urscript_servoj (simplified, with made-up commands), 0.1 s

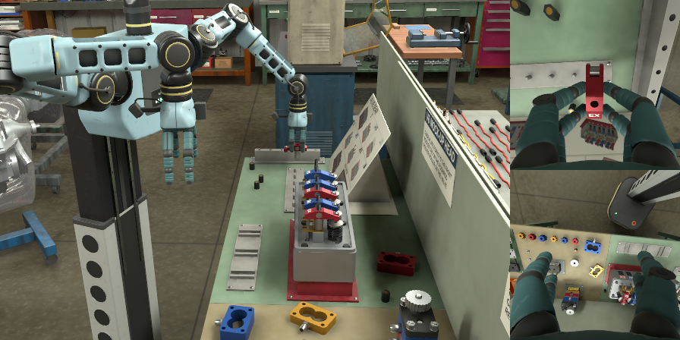R joints 0 111 17 133 -63 87 109, 330 -289 399, 0 0 -100, -44 90 0, 112, tips 19 -66 131, 19 66 131, -19 66 131, -19 -66 131. L joints 50 104 -95 93 -81 45 92, 245 592 105, 0 0 -100, -29 96 0, 16, tips 19 15 130, 19 -17 131, -19 -17 131, -19 16 131. Torso joints 846. Base. Camera 896 -1171 831, -39 83 -40, 91 41 -2
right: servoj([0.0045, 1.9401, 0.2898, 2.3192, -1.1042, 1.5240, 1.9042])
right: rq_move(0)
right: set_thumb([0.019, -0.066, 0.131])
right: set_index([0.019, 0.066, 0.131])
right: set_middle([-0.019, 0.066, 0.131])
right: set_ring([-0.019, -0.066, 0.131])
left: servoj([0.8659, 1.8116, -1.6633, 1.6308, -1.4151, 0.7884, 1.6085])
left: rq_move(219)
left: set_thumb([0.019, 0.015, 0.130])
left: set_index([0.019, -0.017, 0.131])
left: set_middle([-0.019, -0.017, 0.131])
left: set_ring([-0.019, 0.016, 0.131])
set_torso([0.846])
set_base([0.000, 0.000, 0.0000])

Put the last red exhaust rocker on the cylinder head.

right: servoj([0.0041, 1.9395, 0.2896, 2.3178, -1.1043, 1.5239, 1.9029])
left: servoj([0.8871, 1.8512, -1.5558, 1.8363, -1.5531, 0.9019, 1.3990])
left: rq_move(252)
left: set_thumb([0.019, 0.001, 0.124])
left: set_index([0.019, 0.006, 0.120])
left: set_middle([-0.019, 0.007, 0.119])
left: set_ring([-0.019, -0.007, 0.119])
set_base([0.000, 0.000, -0.0001])
